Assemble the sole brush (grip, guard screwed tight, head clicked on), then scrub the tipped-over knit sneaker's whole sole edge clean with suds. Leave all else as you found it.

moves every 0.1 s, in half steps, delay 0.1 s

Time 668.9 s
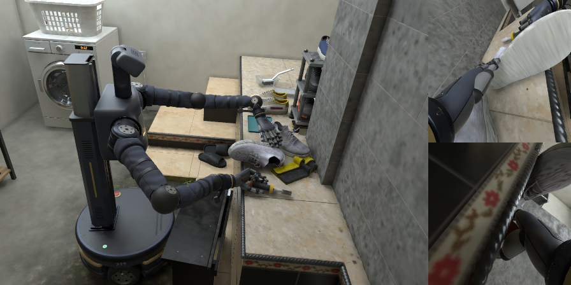C532 R565719515594511467533500594056t515511624i524582625m506582625r490540566l478539559e470682447 L575713594509598481458521588029t556396574i527357598m504347602r482355597l460377585e488680642

R501500502t500504500i500495500m500495500 Li501499497
Rt500504500i500495500m500495500 Li501499497
Rt500504500i500495500m500495500 Li501499496
Rt500504500i500495500m500495500 Li501498495
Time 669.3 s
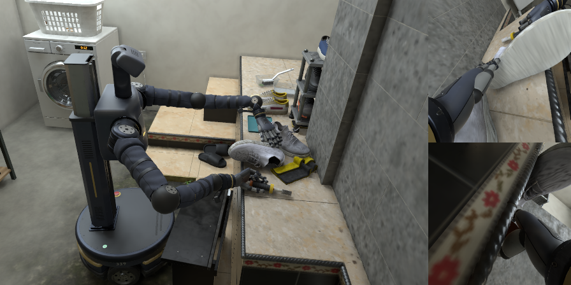C532 R566719515594511467533500594043t515517624i524575625m506575625r490540566l478539559e471682447 L575713594508598481458521588029t556396574i527357598m504347602r482355597l460377585e488680642

Rt500504500i500495500m500495500
Rt500504500i500495500m500495500 Li499500500
Rt500504500i500495500m500495500 Li499502503
Rt500504500i500495500m500495500 Li499502504
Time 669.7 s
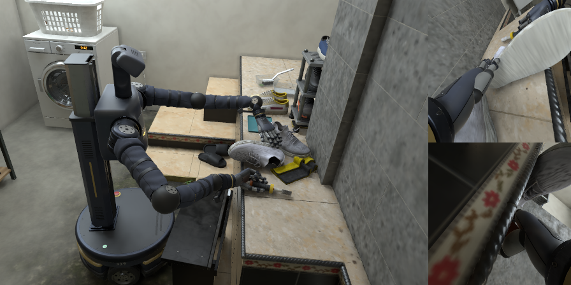C532 R566719515594511467533500594032t515522624i524569625m506569625r490540566l478539559e471682447 L575714594508598482458520589030t556396574i527355593m504347602r482355597l460377585e488680642

Rt500504500i500495500m500495500
Rt500504500i500495500m500495500
Rt500505500i500495500m500495500
Rt499500500i500495500m500495500
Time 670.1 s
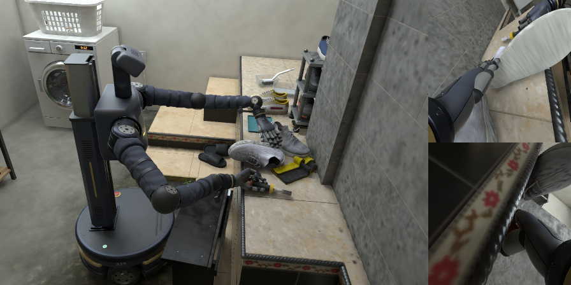C532 R566719515594511467533500595022t515526624i524563626m506563625r490540566l478539559e471682447 L575713594508598482458520589029t556396574i527356596m504347602r482355597l460377585e488680642

Rt500505499i500498499m500498499
Rt502520494i498491497m500492496r500500497l501500498
Rt504535486i497486494m499486492
Rt505538482i497482492m499482490r500500497l501500497
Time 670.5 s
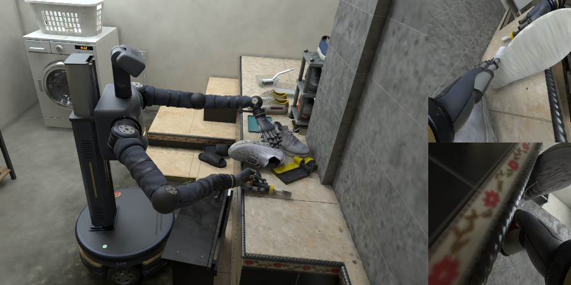C532 R566719515594511467533500594018t515528624i524561625m506561625r490540566l479539559e471682447 L575713594508598482458520589029t556396574i527356596m504347602r482355597l460377585e488680642

Rt504537483i497481492m499481491r500500497
Ri497481492r500500497l501500498
Rm498481490r500500497l500500498
Rm497480490r500500497l500500498 Li501501501
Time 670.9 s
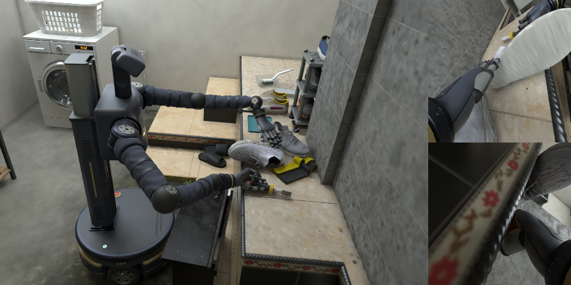C532 R566719515594510467533500595016t515530624i524560625m508561626r490540562l479539556e471682447 L575713594508598482458520589029t556396574i527356596m504347602r482355597l460377585e488680642

hold
Rt505537483r500501497l500501498
hold
R500500500 Li500501502
